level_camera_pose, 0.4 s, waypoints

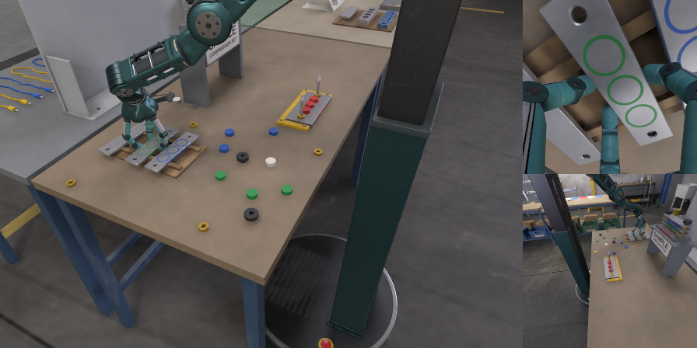R -337 616 871, 0 100 0, 6 0 -100, 45, tips 0 -24 151, 39 22 152, -21 12 151. Base. Camera 1442, -1 65 76, 100 2 0
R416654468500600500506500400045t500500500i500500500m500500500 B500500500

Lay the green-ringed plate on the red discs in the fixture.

R416649468500600500506500400031t500507498i481488495m510496496
